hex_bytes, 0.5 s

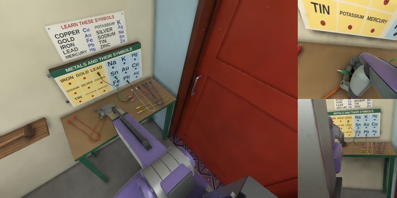R -366 860 600, -42 90 -14, -20 6 98, 0, tips 20 36 103, 21 58 103, 7 31 74, -8 28 68, -17 30 58. Base. Camera 855, 0 74 67, 100 0 0

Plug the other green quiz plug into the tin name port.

8687E0710800800800FF67F87D781D7F182881F80180F7D48018027DE800800800800800800
